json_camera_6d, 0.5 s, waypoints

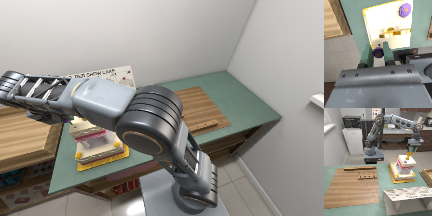R -362 30 469, -11 37 92, 95 -23 20, 27. Base. Camera 682, 0 -66 -75
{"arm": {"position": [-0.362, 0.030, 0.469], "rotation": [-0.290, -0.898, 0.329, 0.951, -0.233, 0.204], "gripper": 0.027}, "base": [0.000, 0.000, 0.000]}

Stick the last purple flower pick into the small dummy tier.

{"arm": {"position": [-0.365, 0.038, 0.479], "rotation": [-0.293, -0.897, 0.330, 0.949, -0.232, 0.213], "gripper": 0.021}, "base": [0.000, 0.000, 0.000]}
